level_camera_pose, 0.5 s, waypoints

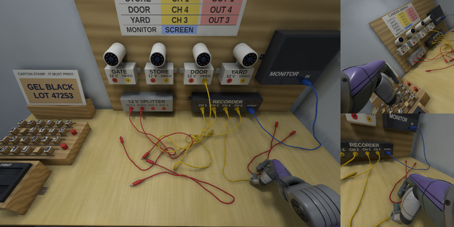R 302 502 234, -32 89 32, 71 0 71, 12, tips 18 28 107, 17 66 108, 6 43 75, -10 40 66. L -460 292 203, 14 93 35, -35 38 -86, 17, tips 15 -24 124, 16 -69 125, 6 -43 74, -10 -40 66. Base. Head 0 43. Camera 514, 0 68 74, 100 0 0
R575626308468589532571500571012t500500500i500500500m500500500r500500500 L385573301514593535465538414017t500500500i500500500m500500500r500500500 B500500500 E500500

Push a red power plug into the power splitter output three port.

R574630310469589533571500570012t500502500i500499500 Lm500500501r500500499
